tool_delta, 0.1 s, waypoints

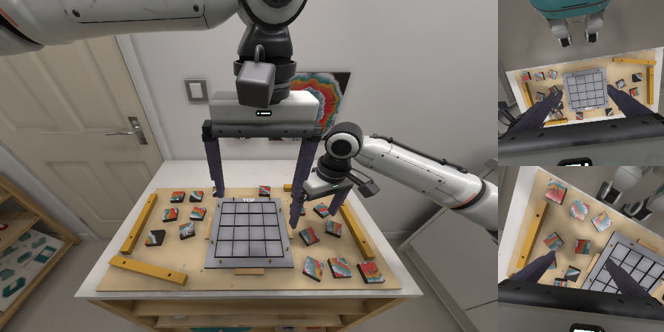R 192 425 298, 0 100 0, -95 0 -32, 127. L 17 222 216, 0 100 0, -100 0 0, 128. Base. Head 0 38. Camera 1369, 0 61 79, 100 0 0

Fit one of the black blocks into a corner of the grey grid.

R472490500500500512460 L500501500 B500500500 E499500
